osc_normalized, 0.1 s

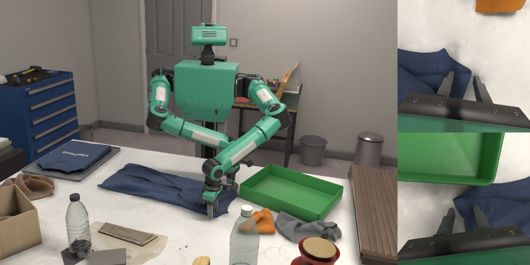R 436 203 824, 6 -2 -100, 98 -20 6, 40. L 670 161 821, -6 1 -100, 98 -20 -6, 43. Base. Camera 2000 385 1687, -91 -20 -35, -22 98 2

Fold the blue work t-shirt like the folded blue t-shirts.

[0.001, 0.001, -0.007, 0.000, 0.000, 0.000, 0.27, -0.001, 0.000, -0.010, 0.000, 0.000, 0.000, 0.22, 0.000, 0.000, 0.000]
